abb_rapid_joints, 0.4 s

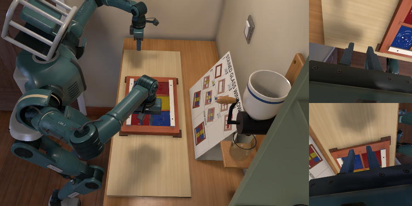R joints 120 42 -107 104 -68 89 -32, 437 -175 159, 0 0 -100, -100 0 0, 29. L joints 127 69 -110 114 107 -98 43, 385 324 157, 0 0 -100, 0 -100 0, 32. Torso joints 251. Base. Camera 438 -934 1118, 2 67 -74, 100 1 4
T_ROB_R: MoveAbsJ [120.2,41.9,-106.6,103.8,-67.7,89.0,-31.6], vmax, fine, tool0;
T_ROB_R: g_MoveTo 28.7;
T_ROB_L: MoveAbsJ [126.6,69.4,-110.2,113.6,106.9,-98.2,43.1], vmax, fine, tool0;
T_ROB_L: g_MoveTo 32.4;
Set_torso [251.4];
Set_base [0.0,0.0,0.0];

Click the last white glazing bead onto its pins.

T_ROB_R: MoveAbsJ [120.0,41.9,-106.6,103.9,-67.8,88.8,-31.5], vmax, fine, tool0;
